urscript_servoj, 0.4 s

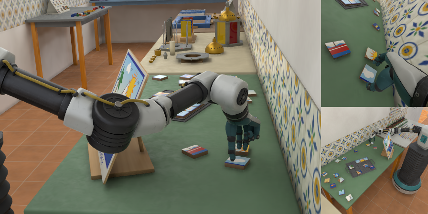R joints 21 63 70 68 -60 -15, 471 -649 842, 0 0 -100, 100 -8 0, 64, tips 15 7 124, 23 86 125, 7 86 126, -10 40 66, -22 39 60. Torso joints 284. Base. Camera -645 -925 1341, 87 39 -31, 40 -92 -4
servoj([0.3586, 1.0946, 1.2205, 1.1917, -1.0459, -0.2696])
rq_move(84)
set_thumb([0.015, 0.007, 0.124])
set_index([0.023, 0.086, 0.125])
set_middle([0.007, 0.086, 0.126])
set_ring([-0.010, 0.040, 0.066])
set_little([-0.022, 0.039, 0.060])
set_torso([0.284])
set_base([0.000, 0.000, 0.0000])

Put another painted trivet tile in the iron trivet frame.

servoj([0.3664, 1.0478, 1.1678, 1.1715, -1.0176, -0.3178])
rq_move(110)
set_thumb([0.015, 0.012, 0.124])
set_index([0.023, 0.081, 0.125])
set_middle([0.007, 0.081, 0.126])
set_ring([-0.010, 0.040, 0.065])
set_little([-0.021, 0.039, 0.059])
set_base([0.000, 0.000, 0.0002])
